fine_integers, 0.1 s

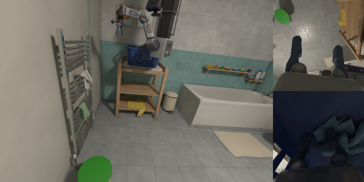R 413 -246 924, 0 -1 -100, 61 -79 0, 35. L 353 369 1323, 0 0 -100, 0 -100 0, 72. Base. Camera -482 1412 1303, 43 -80 -41, -85 -51 12
41313,-24581,92414,29696,10077,-26,3490,35302,36905,132330,-31416,0,3,7200,0,0,0

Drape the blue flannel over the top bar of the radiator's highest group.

41294,-24564,92340,29708,10092,-38,16,35296,36912,132332,-31412,0,5,7200,2,1,0
